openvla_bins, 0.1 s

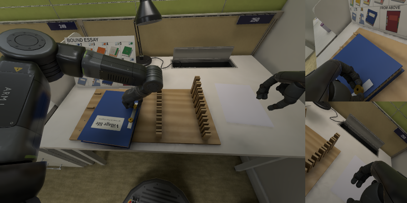R 368 -1 354, 4 65 76, 5 -76 64, 30, tips 15 25 124, 24 69 125, 7 69 126, -10 40 66, -21 39 59. L -88 21 555, 4 65 76, 96 18 -20, 14, tips 15 -32 123, 24 -61 124, 6 -61 123, -10 -40 61, -21 -39 55. Base. Head 13 40. Camera 499, -4 -64 -76

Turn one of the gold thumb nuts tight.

128 128 128 128 128 128 79 128 128 128 128 128 128 128 128 128 128 128 128 128 128 128 128 128 128 130 152 155 0 128 128 128 128 129 128 128 128 128 128 128 127 128 128 128 128 128 128 128 128
